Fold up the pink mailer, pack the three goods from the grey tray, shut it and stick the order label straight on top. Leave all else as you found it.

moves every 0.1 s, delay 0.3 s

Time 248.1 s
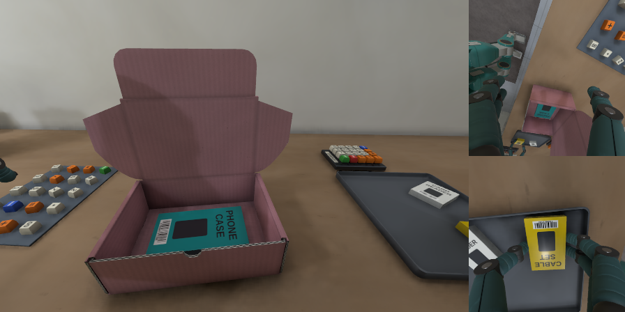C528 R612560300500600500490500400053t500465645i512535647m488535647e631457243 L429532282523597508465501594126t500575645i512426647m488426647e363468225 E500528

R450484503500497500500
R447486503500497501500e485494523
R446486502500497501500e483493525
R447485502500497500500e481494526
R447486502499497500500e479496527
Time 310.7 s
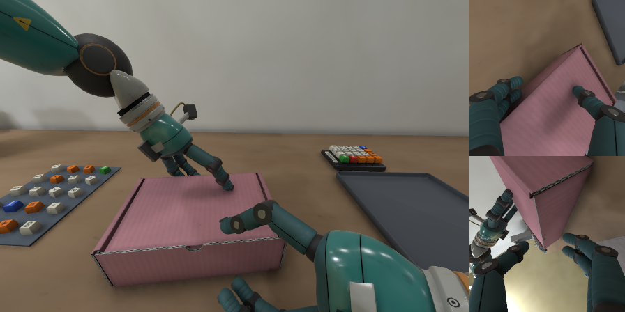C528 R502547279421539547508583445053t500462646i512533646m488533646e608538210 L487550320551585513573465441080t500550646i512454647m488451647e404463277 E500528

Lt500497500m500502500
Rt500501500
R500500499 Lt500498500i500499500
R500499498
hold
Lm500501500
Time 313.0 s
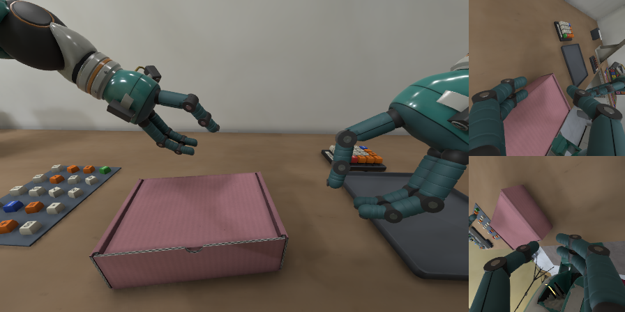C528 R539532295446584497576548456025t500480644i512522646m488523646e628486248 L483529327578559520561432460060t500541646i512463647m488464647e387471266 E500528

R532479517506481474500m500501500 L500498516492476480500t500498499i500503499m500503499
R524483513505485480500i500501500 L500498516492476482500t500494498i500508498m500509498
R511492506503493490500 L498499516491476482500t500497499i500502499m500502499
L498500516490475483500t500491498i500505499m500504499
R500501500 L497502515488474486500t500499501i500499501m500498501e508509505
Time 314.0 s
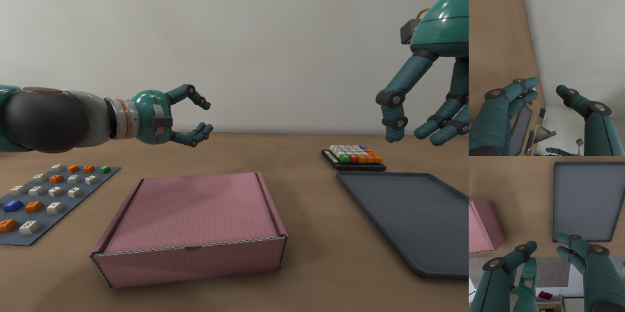C528 R560519306500600500600500500030t500476646i512523647m488523647e619471261 L482526346559520578506402520028t500524645i512478646m488478646e388498259 E500528

L493510510480475496500
L494507507485480497500
L497504503493490498500
hold
hold
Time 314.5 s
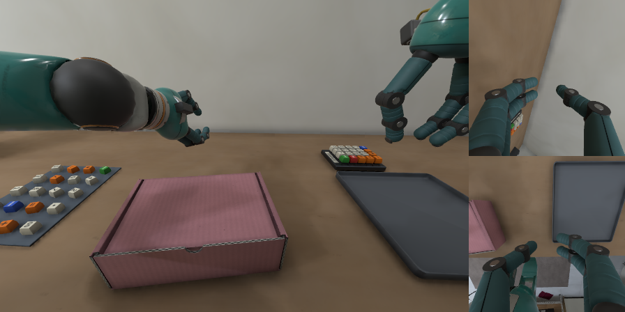C528 R560519306500600500600500500030t500476646i512523647m488523647e619471261 L478530352523541588478414546029t500524645i512478647m488478647e399497268 E500528

hold
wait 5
R500501501
R500502501
hold
hold
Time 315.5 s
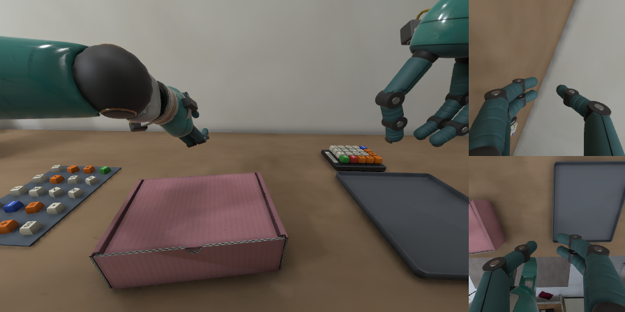C528 R560519306500600500600500500030t500476646i512523647m488523647e619471261 L477531353516546587472417549029t500524645i512477647m488477647e401497270 E500528

hold
B500499500
B500497498
B499493496
B499489495
B499485493
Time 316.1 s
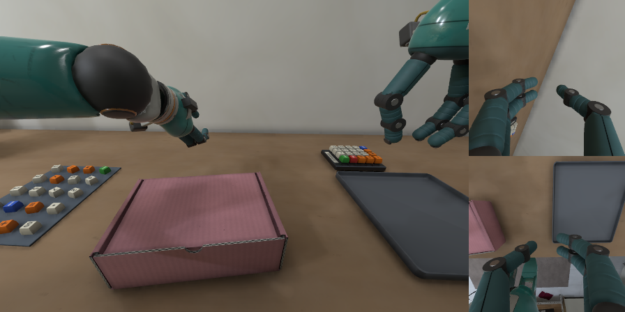C528 R560519306500600500600500500030t500476646i512523647m488523647e619471261 L477531353516546587472417549029t500524645i512477647m488477647e401497270 E500528

B499481491
B498478490
B498475488
B497472487
B497469486
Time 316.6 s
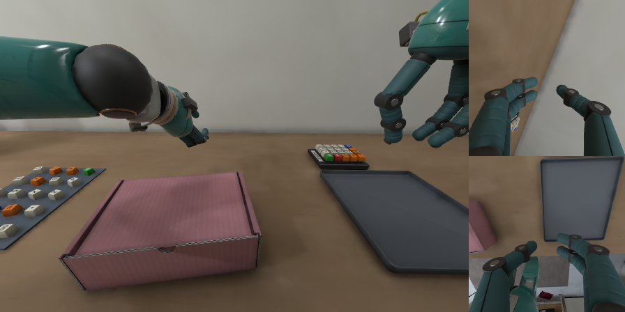C528 R560519306500600500600500500030t500476646i512523647m488523647e618471262 L477531353516546587472417549029t500524645i512477647m488477647e400497270 E500528

B497467485
B497466483
B497464482
B497463482
B497462482
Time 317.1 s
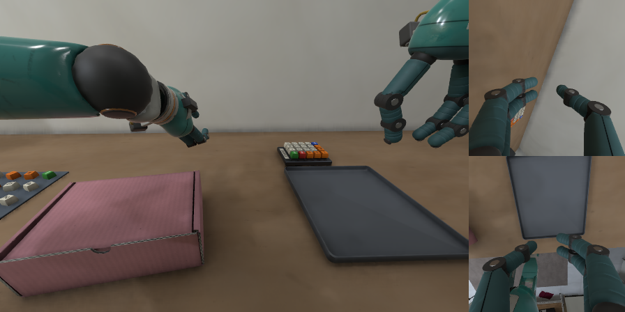C528 R560519306500600500600500500030t500476646i512523647m488523647e617471262 L477531353516546587472417549029t500524645i512477647m488477647e399497269 E500528

B496462482
B496461482
B496461482
B497463482
B497464482
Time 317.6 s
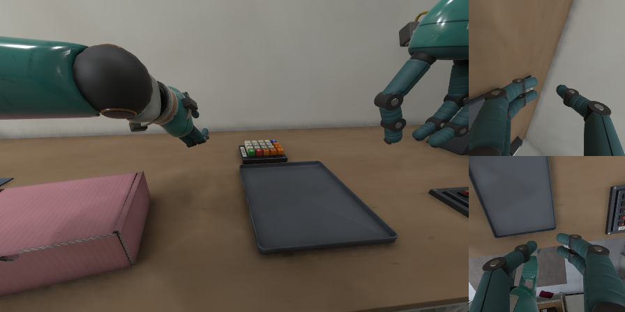C528 R560519306500600500600500500030t500476646i512523647m488523647e617471262 L477531353516546587472417549029t500524645i512477647m488477647e399497269 E500528

B497465483
B497467484
R500500500 B497469485
B497471487
B498474488
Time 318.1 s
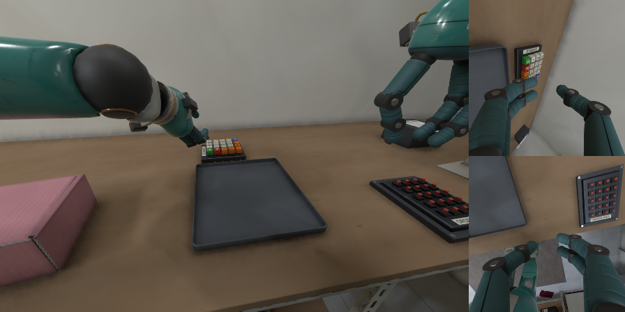C528 R560519306500600500600500500030t500476646i512523647m488523647e617471262 L477531353516546587472417549029t500524645i512477647m488477647e399497269 E500528

B498478489
B499481491
B499484493
B499488494
B499492496
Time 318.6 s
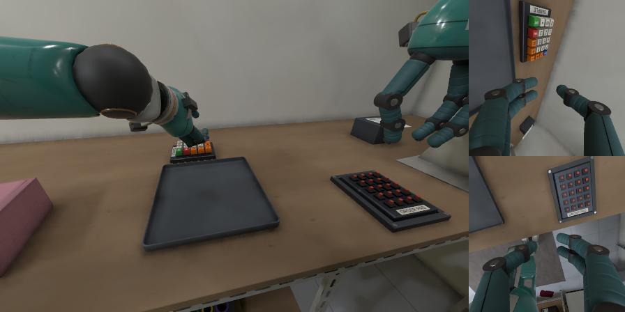C528 R560519306500600500600500500030t500476646i512523647m488523647e618471262 L477531353516546587472417549029t500524645i512477647m488477647e400497270 E500528

B500495498
hold
B501497498
B503493496
B505488494
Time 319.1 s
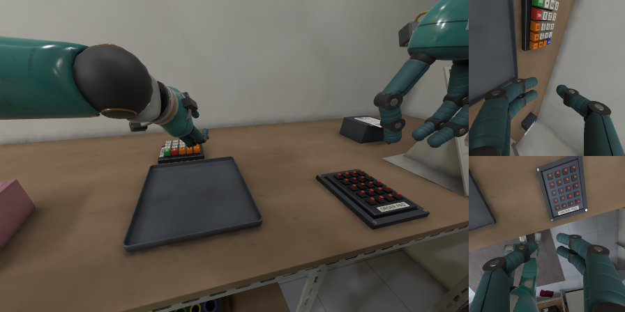C528 R560519306500600500600500500030t500476646i512523647m488523647e619471262 L477531353516546587472417549029t500524645i512477647m488477647e401497270 E500528

B507484492
B508480491
B509477489
B511474488
B512471486
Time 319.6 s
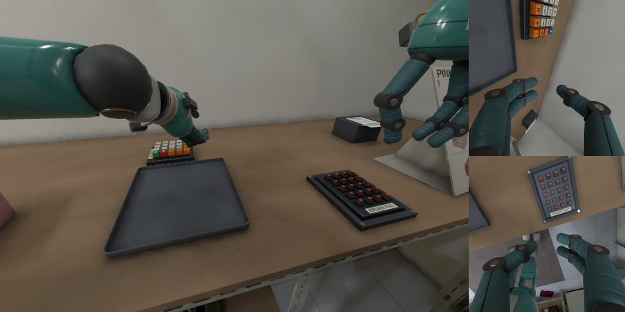C528 R560519306500600500600500500030t500476646i512523647m488523647e618471261 L477531353516546587472417549029t500524645i512477647m488477647e400497269 E500528

B513468485
B514466483
B514465482
B515463482
B515462482
